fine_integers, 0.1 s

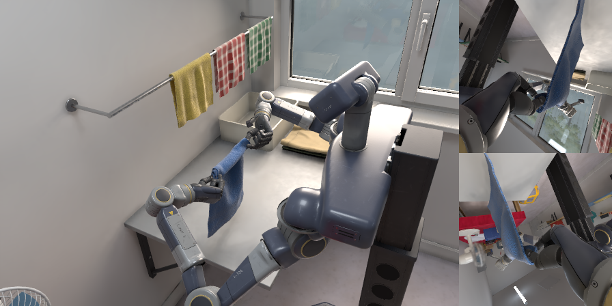R 426 -159 1089, 17 98 13, -74 22 -63, 0, tips 30 43 121, 16 54 125, 7 45 63, -10 43 56, -22 42 51. L 428 54 1089, 14 -98 14, 75 20 63, 0, tips 28 -43 122, 16 -55 125, 7 -45 63, -10 -43 56, -22 -42 51. Base. Camera -112 825 1808, 44 -70 -56, -87 -49 -7
42608,-15925,108902,-12629,7350,5757,0,2984,4295,12140,1629,5445,12480,675,4476,6257,-1040,4321,5574,-2190,4178,5101,42840,5382,108890,12717,7165,-6021,0,2810,-4343,12209,1616,-5518,12519,678,-4462,6279,-1001,-4307,5586,-2193,-4190,5054,0,0,0

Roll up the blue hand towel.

42478,-15959,108690,-12977,5834,4532,29,2052,6990,10675,2306,2220,10592,668,4452,6322,-1063,4355,5548,-2125,4105,5131,42810,5451,108581,13067,5647,-4795,0,2065,-7173,10665,2302,-2121,10528,673,-4444,6296,-1013,-4331,5576,-2132,-4119,5104,-5,-14,-2
